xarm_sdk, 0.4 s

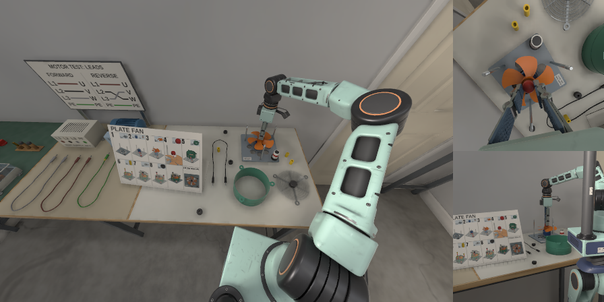R 604 148 120, 0 1 -100, -100 5 0, 28. Base. Camera -9 157 710, 59 19 -79, 30 -95 0
arm.set_servo_cartesian([603.6, 147.8, 119.7, 179.8, 0.3, -93.0])
arm.set_gripper_position(173)
base.move(0.0, 0.0, 0.0)

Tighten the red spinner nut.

arm.set_servo_cartesian([603.8, 150.0, 118.6, 179.6, 0.1, -148.5])
arm.set_gripper_position(150)
base.move(0.0, 0.1, 0.0)
